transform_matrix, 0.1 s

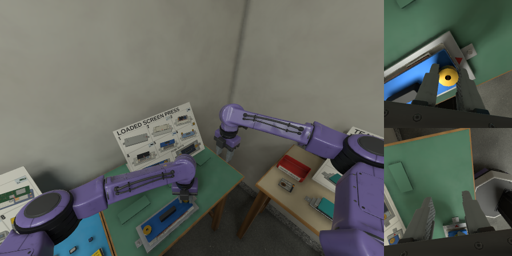R 510 -291 175, 0 0 -100, -93 -38 0, 44. L 433 -93 54, 0 0 -100, -33 -94 0, 29. Base. Camera 132 -26 670, 75 -24 -62, -30 -95 0
right matrix: 0.375 -0.927 -0.001 0.510 -0.927 -0.375 -0.004 -0.291 0.004 0.003 -1.000 0.175; gripper: 0.044
left matrix: 0.944 -0.330 0.001 0.433 -0.330 -0.944 -0.001 -0.093 0.001 0.000 -1.000 0.054; gripper: 0.029
base: 0.000 0.000 0.000

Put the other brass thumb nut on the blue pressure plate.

right matrix: 0.375 -0.927 -0.001 0.510 -0.927 -0.375 -0.005 -0.291 0.004 0.003 -1.000 0.175
left matrix: 0.577 -0.817 0.000 0.433 -0.817 -0.577 -0.001 -0.093 0.001 0.000 -1.000 0.054; gripper: 0.020
